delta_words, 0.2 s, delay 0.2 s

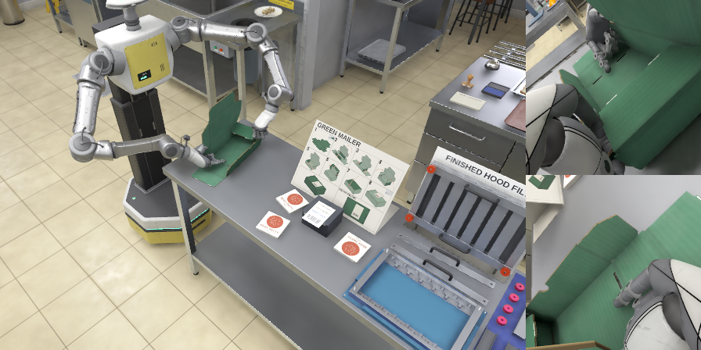R -216 1199 1447, 60 20 77, 52 65 -56, 59, tips 10 0 134, 17 103 137, 7 47 80, -10 43 72. L -14 1199 1546, 4 100 4, 68 -6 73, 0, tips 18 -40 124, 20 -54 120, 7 -48 67, -12 -47 60. Base. Camera 1245, 0 68 73, 100 1 0

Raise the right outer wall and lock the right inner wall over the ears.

R right 3 down 20 near 1 tipaway 2 cw 1 tipleft 3 close 15t503522501i488519489m500500500r500501501 L left 1 down 27 away 1 tipnear 4 cw 3 tipleft 4t502485492i501507498m499499501r500500500 B500500500
